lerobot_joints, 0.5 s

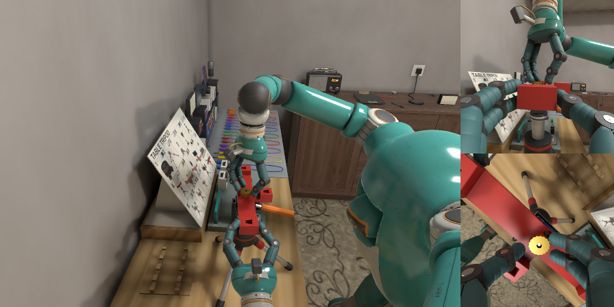R joints 124 42 -68 94 -74 99 -60, 454 1 303, 3 2 -100, 78 -62 1, 28, tips 0 -23 145, 12 22 146, -12 22 146. L joints 98 83 -111 112 51 66 113, 446 126 279, 13 -94 33, -99 -14 -2, 35, tips 0 27 145, 12 -26 146, -12 -25 146. Torso joints 417. Base. Camera 453 655 747, 6 -88 -47, -100 -8 1
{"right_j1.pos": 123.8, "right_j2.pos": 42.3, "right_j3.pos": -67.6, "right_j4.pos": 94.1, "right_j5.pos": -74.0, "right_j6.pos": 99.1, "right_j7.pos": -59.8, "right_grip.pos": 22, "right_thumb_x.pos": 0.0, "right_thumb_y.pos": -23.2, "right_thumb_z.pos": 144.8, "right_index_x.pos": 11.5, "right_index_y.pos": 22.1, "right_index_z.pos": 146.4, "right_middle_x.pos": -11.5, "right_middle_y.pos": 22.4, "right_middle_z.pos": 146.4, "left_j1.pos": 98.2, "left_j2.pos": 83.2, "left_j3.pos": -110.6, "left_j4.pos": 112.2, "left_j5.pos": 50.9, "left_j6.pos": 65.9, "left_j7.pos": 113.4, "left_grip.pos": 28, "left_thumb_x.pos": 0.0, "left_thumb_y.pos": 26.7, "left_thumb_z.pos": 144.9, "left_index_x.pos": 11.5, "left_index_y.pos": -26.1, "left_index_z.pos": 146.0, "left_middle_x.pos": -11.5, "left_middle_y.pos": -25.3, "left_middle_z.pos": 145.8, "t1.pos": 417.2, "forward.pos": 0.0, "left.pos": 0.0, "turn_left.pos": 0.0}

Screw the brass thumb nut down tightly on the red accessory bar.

{"right_j1.pos": 120.1, "right_j2.pos": 41.5, "right_j3.pos": -63.8, "right_j4.pos": 95.2, "right_j5.pos": -77.0, "right_j6.pos": 101.2, "right_j7.pos": -114.5, "right_grip.pos": 22, "right_thumb_x.pos": 0.0, "right_thumb_y.pos": -23.3, "right_thumb_z.pos": 144.8, "right_index_x.pos": 11.5, "right_index_y.pos": 22.0, "right_index_z.pos": 146.3, "right_middle_x.pos": -11.5, "right_middle_y.pos": 22.0, "right_middle_z.pos": 146.3, "left_j1.pos": 98.0, "left_j2.pos": 83.0, "left_j3.pos": -110.6, "left_j4.pos": 112.1, "left_j5.pos": 51.0, "left_j6.pos": 66.0, "left_j7.pos": 113.3, "left_grip.pos": 16, "left_thumb_x.pos": 0.0, "left_thumb_y.pos": -6.9, "left_thumb_z.pos": 130.6, "left_index_x.pos": 11.5, "left_index_y.pos": 3.3, "left_index_z.pos": 134.2, "left_middle_x.pos": -11.5, "left_middle_y.pos": 4.1, "left_middle_z.pos": 133.2, "t1.pos": 418.1, "forward.pos": 0.0, "left.pos": -0.1, "turn_left.pos": 0.0}
